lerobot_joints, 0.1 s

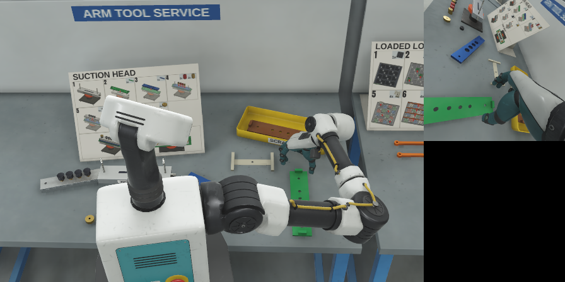R joints 2 63 100 88 -69 -45, 417 -428 93, 0 -1 -100, 64 77 -1, 75, tips 15 2 124, 24 91 126, 7 91 126, -10 40 66, -22 39 59. Torso joints 404. Base. Camera -733 -81 1379, 71 -6 -70, -13 -99 -5
{"j1.pos": 2.3, "j2.pos": 63.0, "j3.pos": 99.8, "j4.pos": 88.3, "j5.pos": -68.9, "j6.pos": -44.9, "grip.pos": 78, "thumb_x.pos": 14.8, "thumb_y.pos": 1.5, "thumb_z.pos": 124.4, "index_x.pos": 23.7, "index_y.pos": 91.1, "index_z.pos": 125.7, "middle_x.pos": 6.8, "middle_y.pos": 91.1, "middle_z.pos": 125.7, "ring_x.pos": -9.9, "ring_y.pos": 40.1, "ring_z.pos": 65.9, "little_x.pos": -21.6, "little_y.pos": 39.5, "little_z.pos": 59.2, "t1.pos": 404.0, "forward.pos": 0.0, "left.pos": 0.0, "turn_left.pos": 0.0}

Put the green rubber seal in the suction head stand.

{"j1.pos": -3.5, "j2.pos": 68.3, "j3.pos": 98.7, "j4.pos": 101.2, "j5.pos": -71.7, "j6.pos": -65.3, "grip.pos": 78, "thumb_x.pos": 14.8, "thumb_y.pos": 1.5, "thumb_z.pos": 124.4, "index_x.pos": 23.7, "index_y.pos": 91.3, "index_z.pos": 125.7, "middle_x.pos": 6.8, "middle_y.pos": 91.3, "middle_z.pos": 125.8, "ring_x.pos": -10.0, "ring_y.pos": 40.0, "ring_z.pos": 65.5, "little_x.pos": -21.4, "little_y.pos": 39.5, "little_z.pos": 59.3, "t1.pos": 403.9, "forward.pos": 0.0, "left.pos": -0.2, "turn_left.pos": 0.0}
